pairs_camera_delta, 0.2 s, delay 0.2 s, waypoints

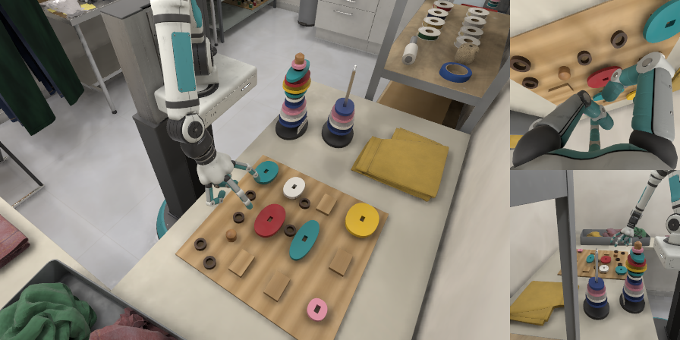R -66 66 883, 39 66 64, 89 -11 -44, 112, tips 0 28 100, 26 -8 108, 48 66 147, -49 66 147, -26 -8 108. Base. Camera 842, 0 -65 -76

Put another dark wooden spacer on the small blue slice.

position x=-20 y=+45 z=+43 rotation rx=-0.5 ry=-0.7 rz=+0.0 grip=-1 thumb thumb_x=+0 thumb_y=+0 thumb_z=+0 index index_x=-1 index_y=+0 index_z=+1 middle middle_x=+0 middle_y=+0 middle_z=-1 ring ring_x=+0 ring_y=-1 ring_z=+0 little little_x=+1 little_y=+1 little_z=+0 | base forward=+0 left=+0 turn_left=+0.0
